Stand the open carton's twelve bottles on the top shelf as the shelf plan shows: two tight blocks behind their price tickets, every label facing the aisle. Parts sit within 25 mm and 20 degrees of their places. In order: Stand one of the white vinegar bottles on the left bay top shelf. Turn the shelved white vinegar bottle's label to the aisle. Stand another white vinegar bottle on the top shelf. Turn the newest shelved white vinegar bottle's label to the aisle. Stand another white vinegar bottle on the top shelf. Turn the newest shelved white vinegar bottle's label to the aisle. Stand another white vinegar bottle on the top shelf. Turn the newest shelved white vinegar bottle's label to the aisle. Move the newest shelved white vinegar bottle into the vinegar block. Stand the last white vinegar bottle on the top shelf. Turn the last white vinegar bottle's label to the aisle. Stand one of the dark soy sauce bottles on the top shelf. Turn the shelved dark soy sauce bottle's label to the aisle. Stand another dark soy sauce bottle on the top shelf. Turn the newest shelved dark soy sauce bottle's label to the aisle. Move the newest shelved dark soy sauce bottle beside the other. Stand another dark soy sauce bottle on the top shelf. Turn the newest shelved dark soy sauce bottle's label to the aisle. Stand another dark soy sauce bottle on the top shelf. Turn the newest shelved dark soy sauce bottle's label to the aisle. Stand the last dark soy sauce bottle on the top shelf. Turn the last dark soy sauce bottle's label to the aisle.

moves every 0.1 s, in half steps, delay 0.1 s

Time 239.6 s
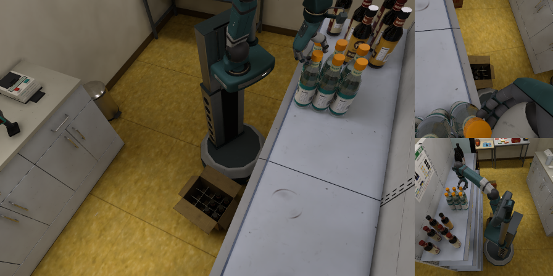C557 R573652421560580507421560491040t515518625i522574625m504571625e524631494

R500482500496500499500t501497500i499504500
R498466499493500495500
R494452500490496494500
R487448495489490496500
R468458483490478498500
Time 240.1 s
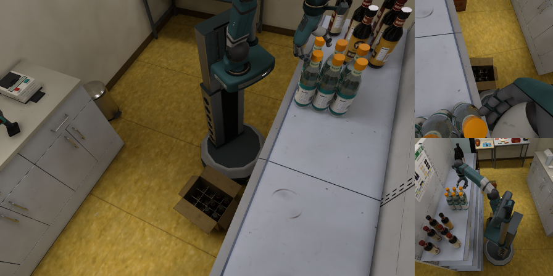C557 R573644421562578503423562486054t515512625i521582626m504581626e524631493

R447476470493464501500
R430490464494452504500
R422496463493444506500
R420500468493442508500
R419500472488440508500
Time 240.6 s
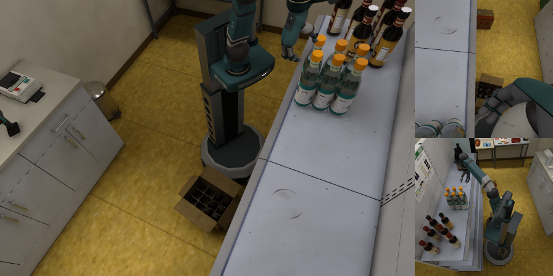C557 R557639414555581522433558453054t515512625i521582626m504581626e522632488

R416498477481440510500
R416498484474438511500
R416498490466438515500
R416496495460438520500
R418496500457440526500
